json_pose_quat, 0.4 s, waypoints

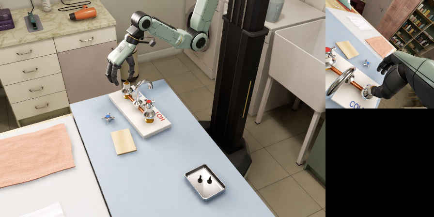R 617 81 147, 1 0 -100, 99 14 1, 54, tips 20 19 149, 31 93 150, 9 92 150, -14 48 78. Base. Camera 1003 1190 957, -36 -67 -65, -88 47 0
{"arm": {"position": [0.617, 0.081, 0.147], "rotation": [0.002, 0.654, 0.757, 0.002], "gripper": 0.054, "thumb": [0.020, 0.019, 0.149], "index": [0.031, 0.093, 0.150], "middle": [0.009, 0.092, 0.150], "ring": [-0.014, 0.048, 0.078]}, "base": [0.000, 0.000, 0.000]}

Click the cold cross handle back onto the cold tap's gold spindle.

{"arm": {"position": [0.716, 0.143, 0.091], "rotation": [0.000, 0.620, 0.784, -0.001], "gripper": 0.055, "thumb": [0.019, 0.019, 0.149], "middle": [0.009, 0.093, 0.150], "ring": [-0.014, 0.048, 0.079]}}
